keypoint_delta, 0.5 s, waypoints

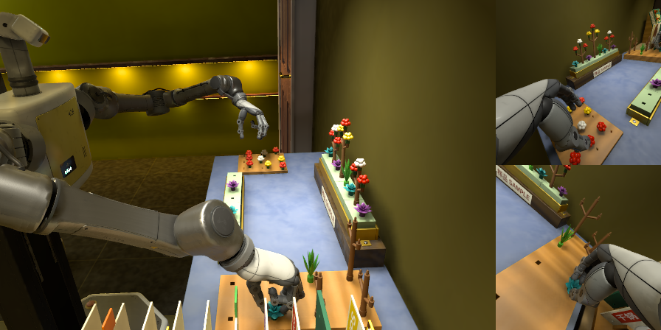R 26 525 497, 0 100 1, 99 0 13, 16, tips 16 34 134, 26 64 135, 7 67 136, -10 44 68. L -12 475 1295, -9 91 -42, -91 9 40, 62, tips 12 -12 134, 25 -89 136, 7 -90 135, -11 -44 71. Base. Camera 586, -2 42 91, 100 5 0

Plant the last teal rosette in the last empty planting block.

R499488500515499502485499498t501506499i500498500m500496499r500501498 L500500500496500502504499498t500500500r500500500 B500500500
